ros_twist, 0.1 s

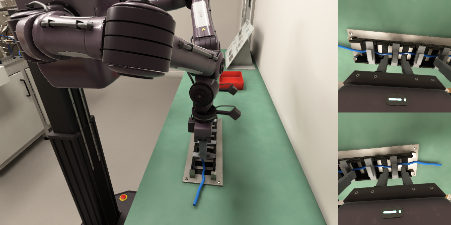R 424 -106 64, 0 0 -100, 0 -100 0, 35. L 423 39 64, 0 0 -100, 0 -100 0, 35. Base. Camera 453 -666 524, -20 85 -49, 98 20 -6

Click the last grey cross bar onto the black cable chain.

right_twist: {linear: {x: -0.042, y: -0.078, z: 0.098}, angular: {x: 0.00, y: 0.00, z: 0.00}}
right_gripper: {position: 0.035}
left_twist: {linear: {x: -0.038, y: 0.103, z: 0.094}, angular: {x: 0.00, y: 0.00, z: 0.00}}
left_gripper: {position: 0.035}
cmd_vel: {linear: {x: 0.000, y: 0.000}, angular: {z: 0.00}}
